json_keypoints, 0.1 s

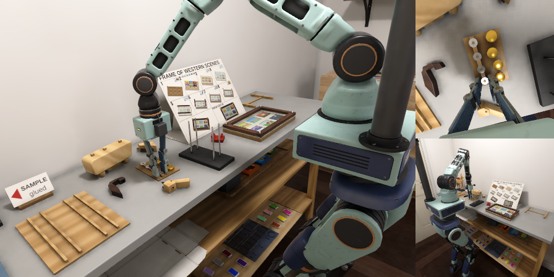R 484 294 32, 0 0 -100, -5 -100 0, 19. Base. Camera -167 747 477, 63 -66 -41, -74 -66 -6
{"arm": {"points": [484.3, 293.8, 151.7, 485.3, 313.0, 31.6, 483.2, 274.2, 31.7]}, "base": [0.0, 0.0, 0.000]}

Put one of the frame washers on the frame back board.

{"arm": {"points": [484.2, 293.8, 154.7, 484.8, 303.7, 34.6, 483.7, 283.5, 34.7]}, "base": [0.0, 0.1, 0.000]}
